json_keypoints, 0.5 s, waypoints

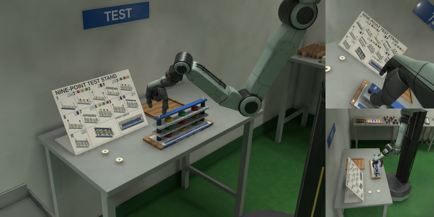R 589 204 190, 2 0 -100, 92 -39 1, 42, tips 19 14 149, 19 98 150, 8 53 90, -13 48 79. Base. Camera 25 1521 863, 34 -84 -43, -93 -38 0
{"arm": {"points": [587.5, 203.0, 310.0, 560.7, 215.7, 189.6, 618.2, 191.4, 190.4], "thumb": [19.3, 13.7, 148.8], "index": [19.3, 98.0, 149.8], "middle": [7.7, 52.5, 89.6], "ring": [-13.5, 48.2, 79.2]}, "base": [0.0, 0.0, 0.000]}

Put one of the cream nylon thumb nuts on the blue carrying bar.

{"arm": {"points": [635.7, 302.8, 249.2, 614.9, 312.0, 129.1, 658.3, 295.7, 129.3], "thumb": [19.3, 24.8, 148.8], "index": [19.4, 86.1, 149.8], "middle": [7.5, 52.6, 89.5], "ring": [-13.4, 48.0, 78.8]}}
